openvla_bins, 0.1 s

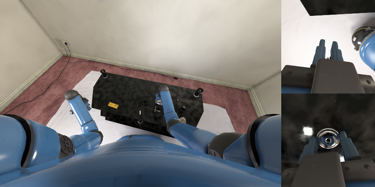R 192 83 964, 0 52 85, 100 -2 1, 54. L -450 129 806, 0 52 85, 88 40 -25, 16. Base. Head 0 58. Camera 1318, 0 -52 -85

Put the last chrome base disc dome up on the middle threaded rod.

127 127 125 128 128 128 119 128 128 128 128 128 128 43 128 128 128 128 128
